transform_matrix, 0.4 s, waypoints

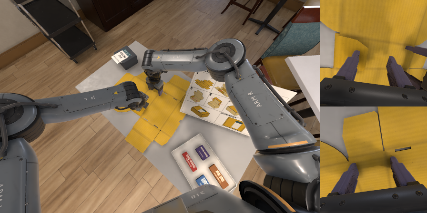R 582 -124 815, -1 -1 -100, -83 -56 1, 69. L 518 -23 841, 34 -13 -93, 55 -78 31, 60. Base. Head -20 69. Camera 213 -20 1507, 34 -13 -93, -35 -94 0
right matrix: 0.558 -0.830 -0.006 0.582 -0.830 -0.558 -0.006 -0.124 0.002 0.008 -1.000 0.815; gripper: 0.069
left matrix: 0.766 0.548 0.336 0.518 0.614 -0.778 -0.132 -0.023 0.189 0.308 -0.933 0.841; gripper: 0.060
base: 0.000 0.000 0.000
head: -0.356 1.201

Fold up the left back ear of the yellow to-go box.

right matrix: 0.564 -0.826 -0.002 0.578 -0.826 -0.564 -0.001 -0.123 0.000 0.002 -1.000 0.805; gripper: 0.070
left matrix: 0.766 0.547 0.339 0.518 0.615 -0.777 -0.135 -0.024 0.189 0.312 -0.931 0.831; gripper: 0.059
base: 0.000 0.000 -0.001
